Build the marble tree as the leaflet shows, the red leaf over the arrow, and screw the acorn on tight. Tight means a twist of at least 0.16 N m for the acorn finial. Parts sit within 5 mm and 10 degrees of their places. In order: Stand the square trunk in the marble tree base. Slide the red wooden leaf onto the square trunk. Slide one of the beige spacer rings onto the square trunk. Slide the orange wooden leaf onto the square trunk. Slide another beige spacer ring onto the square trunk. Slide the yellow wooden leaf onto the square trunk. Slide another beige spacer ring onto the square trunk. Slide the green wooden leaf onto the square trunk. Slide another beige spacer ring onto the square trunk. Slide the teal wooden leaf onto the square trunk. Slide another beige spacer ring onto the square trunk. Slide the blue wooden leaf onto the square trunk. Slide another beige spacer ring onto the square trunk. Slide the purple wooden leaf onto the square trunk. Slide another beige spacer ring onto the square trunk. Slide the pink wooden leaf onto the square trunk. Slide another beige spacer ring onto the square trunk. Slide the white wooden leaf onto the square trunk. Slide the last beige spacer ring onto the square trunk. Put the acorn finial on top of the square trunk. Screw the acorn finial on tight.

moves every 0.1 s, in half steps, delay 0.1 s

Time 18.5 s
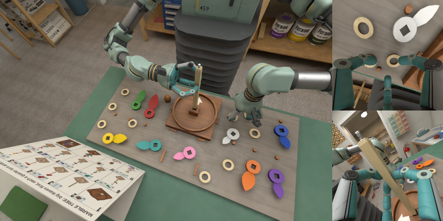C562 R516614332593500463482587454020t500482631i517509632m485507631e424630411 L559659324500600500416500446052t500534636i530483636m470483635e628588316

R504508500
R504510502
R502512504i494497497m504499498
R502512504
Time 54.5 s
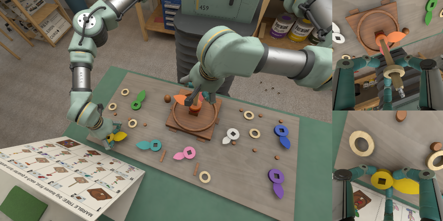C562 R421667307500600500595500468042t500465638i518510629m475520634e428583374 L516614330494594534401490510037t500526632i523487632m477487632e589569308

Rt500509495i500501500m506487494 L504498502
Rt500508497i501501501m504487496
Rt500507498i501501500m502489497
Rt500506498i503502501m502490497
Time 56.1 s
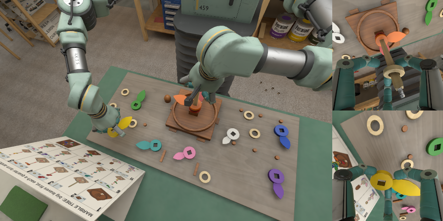C562 R434648310500600499592500539045t500465635i520512629m472518634e423568378 L516614330494594534401490510037t500526632i523487632m477487632e589569308

R594424522502380500500
R594424522502380500500t500507497i501500500
R592424524502380500500t500506498m505492497
R592422522500378500500i501501500
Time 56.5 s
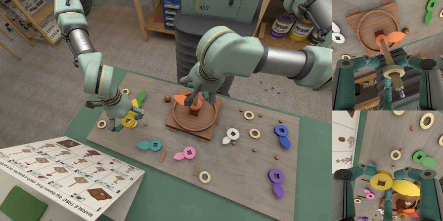C562 R450635314500600500543500590046t500465635i520512630m472518634e425557378 L516614330494594534401490510037t500526632i523487632m477487632e589569308

R592422522500378498500
R592424522500382498500
R569444518502412500500t500507497
R537468511500452500500i499499500m506491497
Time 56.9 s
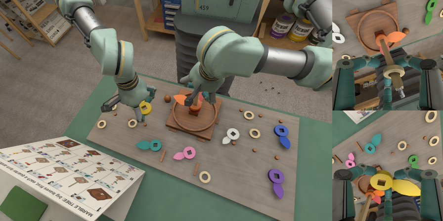C562 R466622318500600500471500596046t500465635i521512630m472518634e430547377 L516614330494594534401490510037t500526632i523487632m477487632e589569308

hold
hold
R500498502
hold
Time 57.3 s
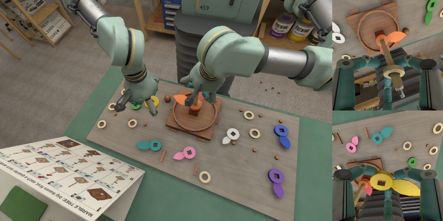C562 R471618319500600500452500587046t500465635i520512630m472518634e432544376 L516614330494594534401490510037t500526632i523487632m477487632e589569308

Rt500506498i501501500m505492497
Lt500506501i506496502m494496502
L502496502t500507502i506496503m493496503
hold
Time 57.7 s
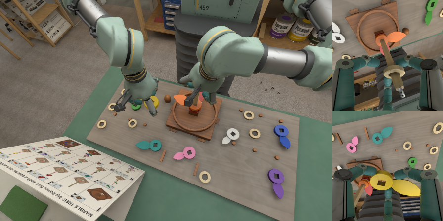C562 R471618319500600500452500588046t500465635i521512630m472518634e432544376 L516614330494594534401490510042t500529633i526485633m475486633e589569308

Rt500507498m506492497 Lt500503501
Ri499499500m506491497
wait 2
Rt500507497 L502496502
L502490502
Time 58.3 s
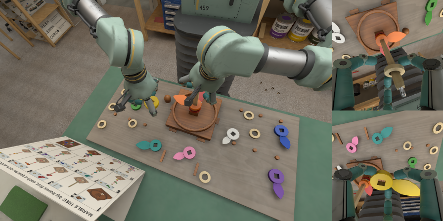C562 R471618319500600500452500588046t500465636i520512630m472518634e432544376 L516614330494594534401490510051t500533634i529483635m470483635e589569308

Ri501500500m505492497 L502470502
Rt500506498i501501500 L502444502
L502410502t500500499
R502494504500494500500 L506394501t500501500
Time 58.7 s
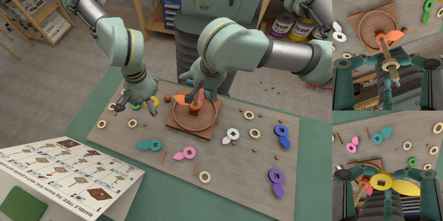C562 R471618319500600500452500588046t500465635i521512630m472518634e432544376 L516609330494594534401490510051t500534634i529483635m470483635e589566308

R506486505500482500500 L519400494496500500500t500501501
R518472506500462500500t500507498i500499500m506492497 L541436486494500499500i501500500
R539454510500432500500i499499500m506491497 L569494472490500499500
R565436514500406500500 L592548460486500497500
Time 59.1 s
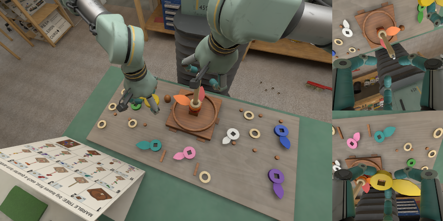C562 R472616319500600500440500580046t500465635i521512630m472518634e432543376 L520594328494595532401491510052t500535635i529483635m470483635e591555309

R587426518500388500500t500507497 L607592453484500497500
R599422521500382502500 L611614452482500496500
R600422523500380500500 L611624452482500496500
R600422525500380500500t500506498i501501500m505492497 L607624451482500496500
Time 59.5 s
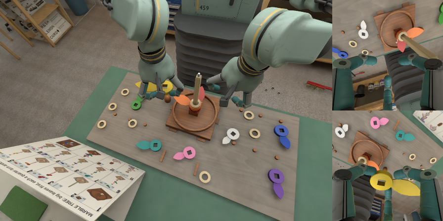C562 R486604322500600500404500526046t500465635i520511630m472518634e439535375 L538610320496597523401493511052t500535635i530483635m470483635e607560310

R600422525500380500500 L607624453482500496500
R596428525500382500500 L607626453482500496500
R592440524500386500500 L607626453482500498500
R581458519500402500500t500507498m506492497 L603624453482500498500
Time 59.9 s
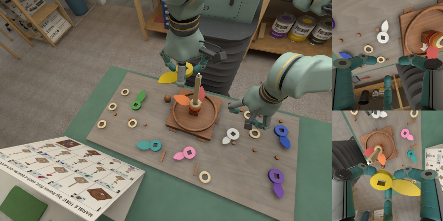C562 R504591326499600500410499456046t500465635i521512630m472518634e450526373 L557632311498599513401496511053t500534635i530483635m470483635e625570314

R559476515500428500500i499499500m506491497 L592622458482500496500
R533488511502456498500t500507497 L575610467484500497500
L548588480486500497500
R500498504 L523558492490500499500
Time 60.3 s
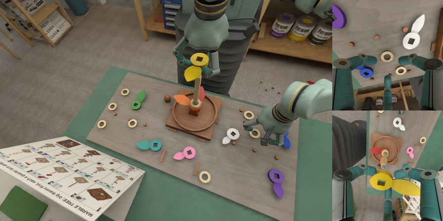C562 R514587328499600500436500423046t500465635i520512630m472518634e458523371 L573654303499600504401499512053t500534635i530483635m470483635e638580320

L508530501
Ri501501500m505492497 L502510502
Rt500506498 L500500502498500500500
L500496502
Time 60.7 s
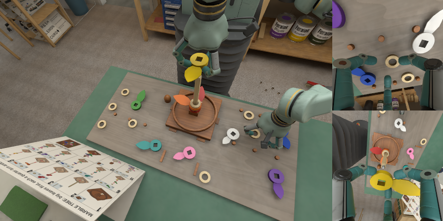C562 R514587328500600500437500423046t500465635i520512630m471518634e458523371 L575660302500600501401500512053t500534635i530483635m470483635e640584322

hold
Rt500507498m506492497
Ri499499500m506491497
R496498504 L496496504
R495498506 L494494503
hold
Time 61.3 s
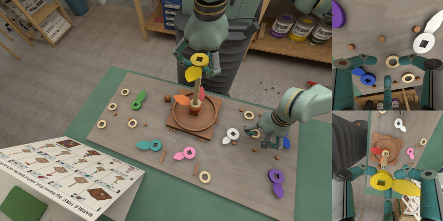C562 R514587328500600501437500423046t500465635i520512630m471518634e458523371 L575659302500600500401500512053t500534635i530483635m470483635e640583322

hold
hold
R498500502t500506498i501501501m505493498 L500498502
R502510502502498504500
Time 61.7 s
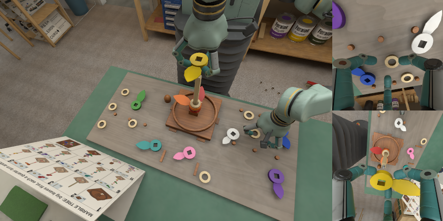C562 R514587328500600501437500423046t500465635i520511630m471518634e457523371 L574659302500600500401500512053t500534635i530483635m470483635e640583322

R506524503503498506500
R508546505503498506500i501501500
R506564505502500504500
R502570504
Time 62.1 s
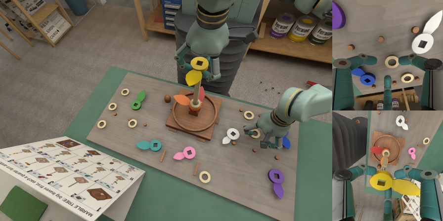C562 R515592328497600502437500422047t500465635i521512631m471518634e460524369 L574659302500600500401500512053t500534635i530483635m470483635e640583322

R500566504502500502500i500499499m506492497
R498554502506500503500t500507498i499499499m506491497
R500548502512500505500t500508497i498499499
R500548502525500510500m507490496
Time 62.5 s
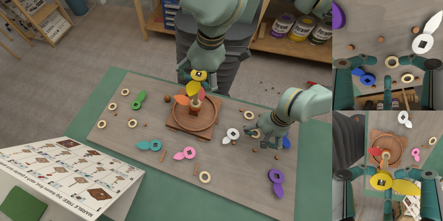C562 R515604328495600504437501422046t500465636i521512630m471518634e460531365 L574659302500600500401500512053t500534635i530483635m470483635e640583322

R500552502539500515500
R500556502551500519500
R500558502555500519500m506491497 L500500502
R500566502547500516500t500507497i501500500 L500508502
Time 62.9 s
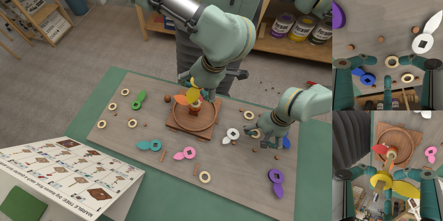C562 R514613329486595528437513424045t500465635i520512630m472518634e469537358 L574659302500600500401500512053t500534635i530483635m470483635e640583322

R500574504535500513500t500506498m505492497 L500522504
R498592504519500508500 L498536504
R498604504508500505500i501501501m505493498 L498544504
R498604504 L498536504
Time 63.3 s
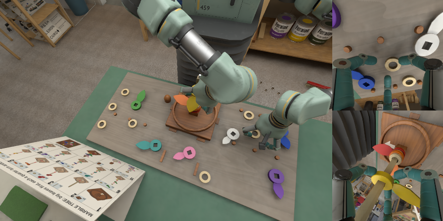C562 R514627329480586547435524428045t500465635i520512630m471517634e482549352 L574664302500600500401500512053t500534635i530483635m470483635e639585322

R498592504 L500524502t500496498i496502497m504502497
R500562502 L500510502t500494497
R500536502t500505499m505495498 L500506502i496502498m504502498
R500514502t500502500m502498500 Lt500502501i497502499m499500500
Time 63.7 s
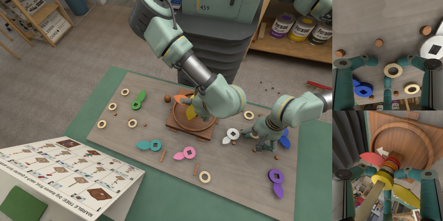C562 R514642329479586547435524428046t500465635i521512631m471517634e483561349 L574668302500600500401500512046t500531633i527485633m473484633e639588322

Rt500499501m500500501 Lt500501501i497501499m502502499
R500496502t500498502i502501500m498501503 Lt500498500i494503497m506504498
R500486500t500496504i504502500m497502504 L500498504500500498500t500493498i491505495m510506495
R503462492t500495505i505503501m496502505 L500486504m509506496
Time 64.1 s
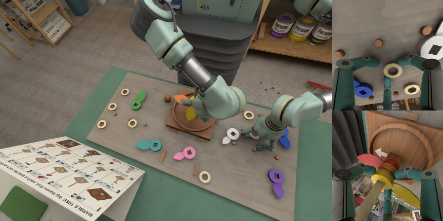C562 R514644329479586546435523428050t500463637i522513631m469518636e483562349 L574669302499600500401499512042t500532633i522487631m475484632e639588322

R508440479t500495505i509505508m496502505 L500470504t500492496i493504497m508507495
R516432453t500501501i509505509m499500502e550492498 L493450505t500490495i494503499m508510496
R520436434t500501500e577518495 L489436507i496502500
R501450426t500503498e577542493 L473422514t500492497i499501501m506511497
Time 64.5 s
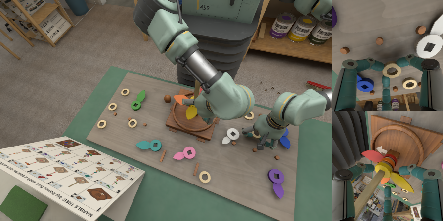C562 R516634323479586546435523428062t500460642i531518638m466520641e486558349 L574664302500600500401500512033t500529632i514492628m478483632e639586322

R462466430i500500499m502499498e561548493 L456412522t500494497i501500501m504510497
R432486448t500501500i502501502m499500501 L445416527t500495498i503499502m502509498
R422502469 L452432526t500496498i504498502m501508498
R429512486t500498502 L460448521t500493497i501500500m504510497
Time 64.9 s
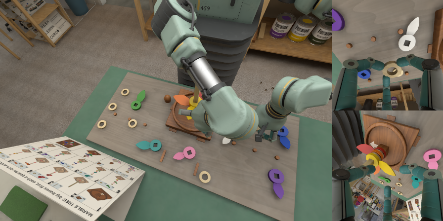C562 R511629311480586547435524428062t500461641i533519640m466520640e496565348 L567650305500600500401500512034t500530633i515491629m477484633e636580319

R432516494 L468456519t500491496i496502498m507512495
R436516496 L470458517m508511495
R418522493498500500500e474516498 L462448521
R387534488494500497500e454518502 L443428527m508512495e448470475
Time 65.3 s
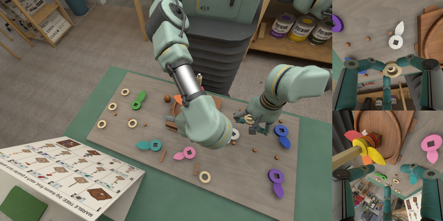C562 R499632308479586547435524428065t500459642i535520642m465520642e492568348 L561642308500600500401500512033t500530633i513492628m477484633e631577316

R368542494488502497500e417502505 L435416532e440462477
R376544513484502495500e374490517 L437424533
R401536531480502494500e351478529 L445432529
R418524541477502492500e346474543 L449432528
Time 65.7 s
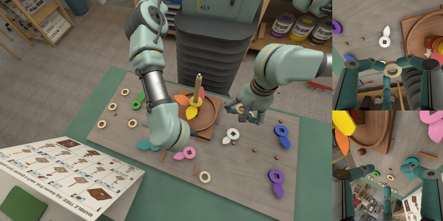C562 R478640307482589542435521427065t500459642i535520642m465520642e478568349 L551630313500600500401500512033t500530633i513493628m477484633e622571313

R430526560477502492500e347484555 L453434528
R435528575477504492500e349490569 L454434526
R434530590475504490500e348492585 L449432528
R420536605471504487500e340504610 L439422531m507513494
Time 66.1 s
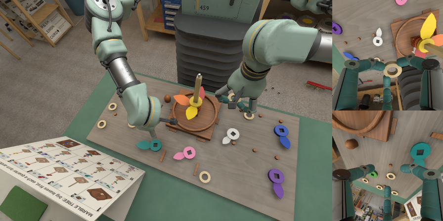C562 R465645316486595529434513426065t500459642i535520642m465520642e450563358 L543618317500600500401500512033t500530633i513493628m477484633e613564310

R411542621467504485500 L429410536
R415546619465504485500 L422402539
R431544602467504485500 L420400541
R456536568475504490500 L422406539
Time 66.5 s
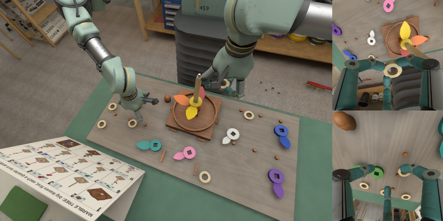C562 R451653335495599510433504426065t500459642i535520642m465520642e422564380 L530603323500600500401500512033t500530633i513493628m476485633e600555310

R479524536483502492500 L429420536
R495510512 L441444529
L458468522
L477486514
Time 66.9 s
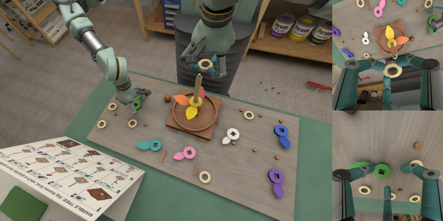C562 R446658341500600499432499426065t500459642i535520642m465520642e411569394 L518590329501600500401501512033t500530633i513493628m476485633e586544313

hold
hold
hold
hold
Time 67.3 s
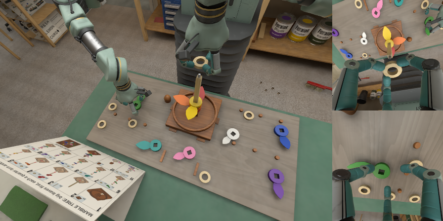C562 R446658341500600499432499426065t500459642i535520642m465520642e411569394 L515590330501600500401501512033t500530633i513493628m476485633e582543313

R502498502
hold
R504498500 L506498501
R506498501 L508500499
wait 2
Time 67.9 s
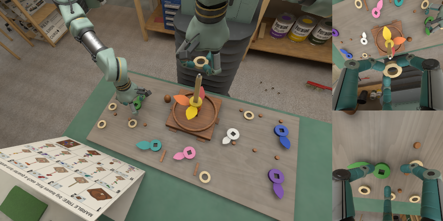C562 R446658341500600500432499426065t500459642i535520642m465520642e411569394 L516590330501600500401501512033t500530633i513493628m476485633e582543313

R504496500
hold
hold
R504508502 L500508498504502502500
R504520502 L498522496510502503500
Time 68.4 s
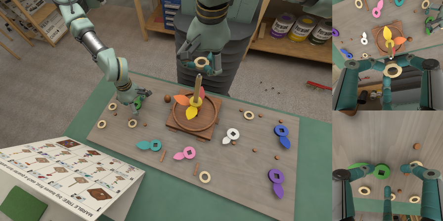C562 R447658341500600500432499426065t500459642i535520642m465520642e412569394 L516590329501600500401501512033t500530633i513493628m476485633e583543313

R504536502500498498500 L499544494
R502542500 L500560496508500501500
R502536500 L502564498
R502522502 L504558500504500502500
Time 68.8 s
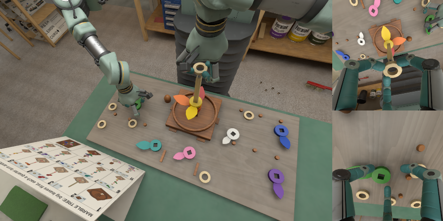C562 R447663341500600500433500426065t500459642i535520642m465520642e412572393 L515596328500600505401499513033t500530633i513493628m476485633e583549311

R504510502 L504550502510500505500
R504506502t500503498i496498495m504498495 L504546504517500510500
Rt500506493i495497494m505497494 L504548502531500515500i500501499m506513494e531588485
R502506500m505497494 L502554500544498522500
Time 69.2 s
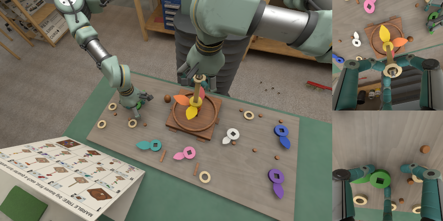C562 R447666341501600500433500426063t500460642i534520641m466520641e412574393 L515606329497599510401496512033t500530633i513493628m476485633e585558309

R500504500t500504496i496498495 L502558500552498525500
Rt500500503i499499500m502498500 L502562502550498525500
Rt500503503i495497499m506495499 L504570504539500517500
R502496502t500507501i492495498m511493497 L502582504525500512500i499499500m508512494
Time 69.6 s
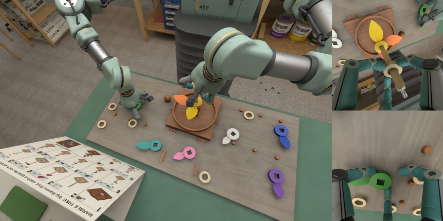C562 R447667341501600500433500426054t500463637i528516634m469519636e412575393 L515616329484592537402480508033t500530633i513493627m475485633e593576307

R500488502500502502500t500509499i490494496m512492495 L502596504
R496472502500504502500t500510497i490494492m512491491 L500602502
R486442503500514502500t500513491i493496494m509489492 L500586502
R475416506500526500500m507488493 L502560502t500493497m507507496
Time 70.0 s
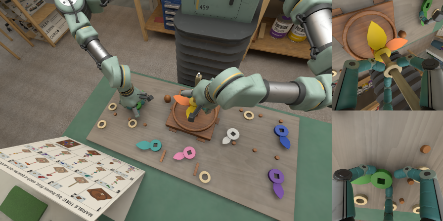C562 R447666341500600500432500426044t500464640i519511631m475519635e412574393 L515632330480586547404474506033t500530633i513493627m475486633e596590309

R479392506500542500500t500511493i501501501m503488496 L502532504t500498499m502503499
R496380504500554500500t500507496i504502502m503488496 L504514504500500500500t500501500i501500500m499500500
R539374495500562500500t500506498i505503503m502489498 L502504504t500501502i503498502m498499500
R581374489500566500500t500505498i505503502m502491498 L504496500t500503505i505497503m498499500
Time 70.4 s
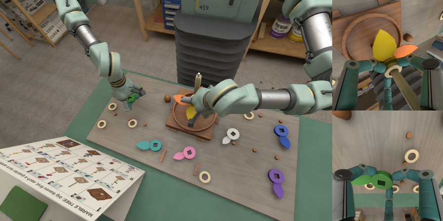C562 R443649341500600500418500442042t500465635i517510629m474520633e410565398 L515640330480586547404474506033t500531633i511494624m474485633e597594310

R618374482500566500500m502492498 L509480491t500505507i506496504m497499502
R632372480502566500500 L520468478500500500500t500503504i507496504
R638372480502566500500t500507497i499500500m504491497 L549472464492500497500t500500499i508496504m498499502
R638372482502566500500t500508497i498499499m506490496 L582490459484500495500t500499497i512493506
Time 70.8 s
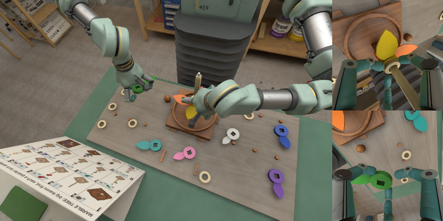C562 R460628338500600499402500479047t500464636i522512630m472519634e415554391 L516638328480586547404474506042t500536640i516491627m471484634e597593310

R638372482500566500500 L619520470475500490500t500499497i511494507
R636372482500566500500 L644540489469500487500t500500498
R636376482500566500500m505490497 L656558502465500485500t500500498i505497503
R634384484500566500500 L658564508463500485500
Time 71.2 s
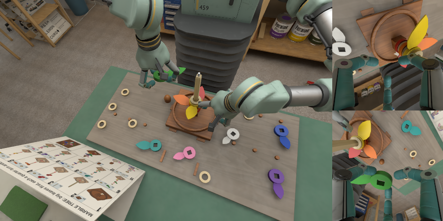C562 R483606335500600500402500518045t500465636i520512630m472518633e430541379 L533640322484592536402480509050t500534636i527484634m471483635e612588311

R624408485500560500500 L656568508461500483500t500500499
R606436487500552498500t500507497i501500500m505491497 L648566509461500483500
R571466492500536498500 L622560507465500485500t500500501
R539484495498522498500i501500501 L590550508471500487500
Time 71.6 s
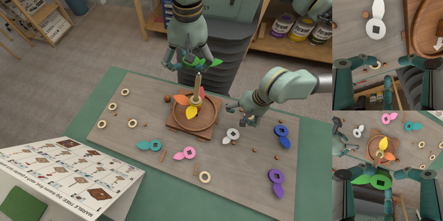C562 R506589332499600500415499553045t500465635i520512629m472518634e448531371 L561652322493599514401492512052t500534635i530483635m471483635e635587319

L550532504481500490500
R500498502 L522516504
hold
hold
